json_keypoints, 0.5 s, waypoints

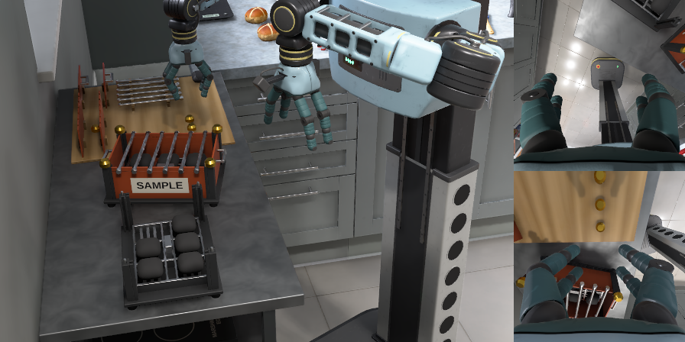R 318 -428 156, 0 0 -100, -90 43 0, 52, tips 19 -34 130, 19 34 131, -19 34 131, -19 -34 131. L 397 108 296, 0 0 -100, 0 -100 0, 112, tips 19 66 131, 19 -66 131, -19 -66 131, -19 66 131. Base. Camera 1172 1101 960, -48 -71 -51, -81 58 -4
{"right": {"points": [317.5, -428.1, 276.3, 350.4, -443.2, 156.4, 285.7, -412.6, 156.2], "thumb": [18.9, -33.8, 130.4], "index": [18.6, 34.0, 130.8], "middle": [-18.6, 33.9, 130.9], "ring": [-18.6, -33.8, 130.6]}, "left": {"points": [397.1, 108.3, 416.1, 396.8, 42.5, 296.1, 396.7, 174.2, 296.1], "thumb": [18.6, 66.1, 131.0], "index": [18.6, -66.1, 131.0], "middle": [-18.6, -66.1, 131.0], "ring": [-18.6, 66.1, 131.0]}, "base": [0.0, 0.0, 0.000]}

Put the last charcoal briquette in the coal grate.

{"right": {"points": [198.0, -603.9, 235.9, 230.1, -619.1, 115.7, 164.7, -588.8, 116.0], "thumb": [18.9, -34.0, 130.4], "index": [18.6, 34.7, 130.9]}, "left": {"points": [397.1, 108.4, 416.1, 397.0, 42.6, 296.0, 396.8, 174.3, 296.1]}}
